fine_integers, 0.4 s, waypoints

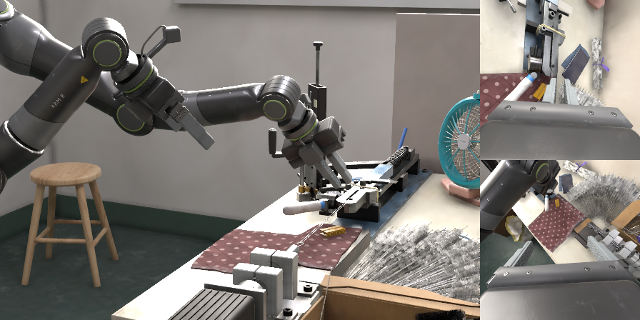R 614 129 273, 37 57 -73, 80 -60 -6, 110. L 784 413 139, 43 44 -79, 88 -2 47, 16. Camera 1244 -1006 549, -42 88 -24, 90 43 -1
61407,12923,27309,-23536,-11468,-8842,11000,78399,41339,13904,19812,21787,10105,1561

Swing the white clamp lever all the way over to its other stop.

61415,12932,27297,-23529,-11466,-8856,11000,78261,41260,13932,19913,21704,10048,4661
